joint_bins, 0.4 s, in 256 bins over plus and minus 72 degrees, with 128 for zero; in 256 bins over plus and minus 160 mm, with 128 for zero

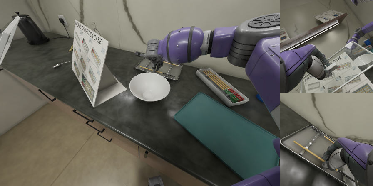R joints 129 36 -115 85 54 -74 101, 656 -246 193, 8 -7 -99, 75 -65 10, 1, tips 15 40 124, 24 56 125, 6 56 125, -10 40 62. L joints 91 48 -5 77 114 -91 -42, 538 280 482, 24 -61 -76, -27 71 -65, 7, tips 16 -33 125, 22 -55 125, 4 -55 125, -12 -53 121. Torso joints 371. Base. Head -14 49. Camera 180 -19 556, 64 -16 -75, -25 -97 0

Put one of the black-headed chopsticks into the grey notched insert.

130 129 129 129 129 126 126 0 128 128 128 128 128 128 128 128 128 128 128 127 128 128 128 128 128 128 128 0 128 128 128 128 128 128 128 128 128 128 128 128 128 128 128 128 128 128
